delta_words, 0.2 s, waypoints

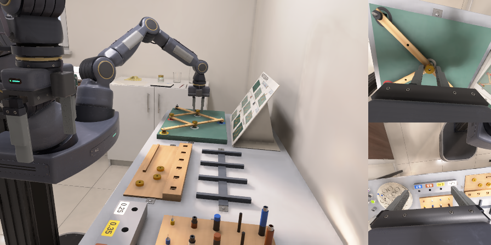R -218 174 414, 0 100 0, 14 0 99, 110. L 88 372 1365, 0 100 0, 100 0 -3, 31. Base. Camera 430, 1 31 95, 100 -4 0

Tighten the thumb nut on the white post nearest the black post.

R right 0 L away 1 ccw 27 B500500500
